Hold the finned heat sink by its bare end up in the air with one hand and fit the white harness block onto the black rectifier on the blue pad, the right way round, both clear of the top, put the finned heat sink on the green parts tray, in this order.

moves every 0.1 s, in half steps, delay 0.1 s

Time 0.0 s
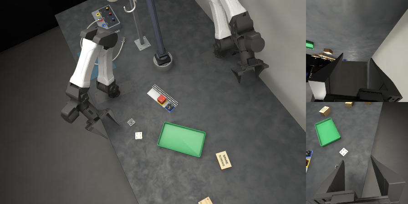C564 R430746334555568451438494422075 L581747388519570431598492519075

hold
R502500500502496502500
R506502503505488505500
R509504506508478511500
R513504506511466518500
R515506507512456524500
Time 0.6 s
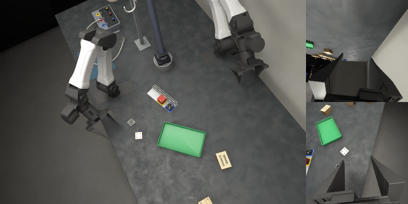C564 R431746335557569455442496419075 L581747388519570431598492519075

R516508511514450529495
R517512517515448531500
R516514523515446533500
R516514525513446534500
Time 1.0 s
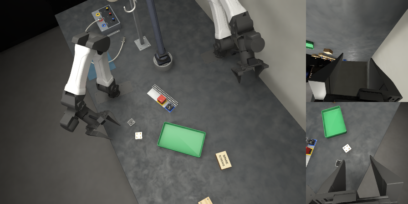C564 R434746334557578473464494407070 L581747388519570431598492519075

R514514525513446534500
R512514524510446536500
R511514522508448536500
R509514522506448537500
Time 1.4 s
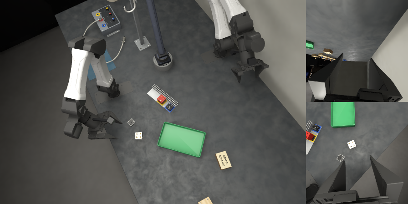C564 R437747336550586489488494401070 L581747388519570431598492519075

R507514519504448537500
R505514517502448537500
R504512513500448536500
R502512512498448536500
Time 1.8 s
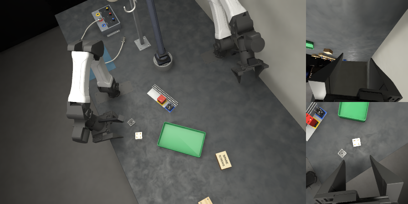C564 R440748338537593500513495401070 L581747388519570431598492519075

R502512511496448536500
R500512510492448535500
R501514508490448535500
R499514506488448535500
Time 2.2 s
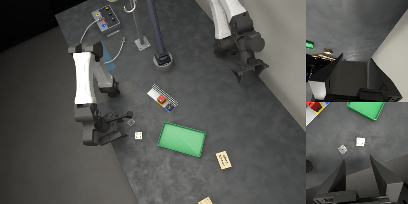C564 R442750340523597504537495407070 L581747388519570431598492519075

R500512502486446534500
R502512498484446534500
R503510494483448532500
R506510491479448531500
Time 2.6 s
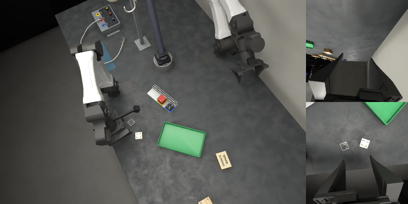C564 R444751342511599503556496417070 L581747388519570431598492519075

R506510489477448529500
R508508487473448528500
R509508485471448526500
R508508487470448523500
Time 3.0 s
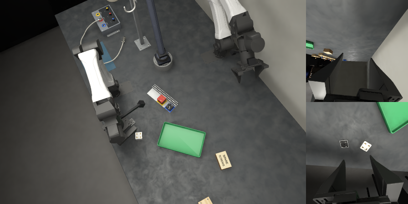C564 R446753342499600496575498434070 L581747388519570431598492519075

R508508491468448521500
R505510495468448519500
R505508493467448519500
R508508489467448517500
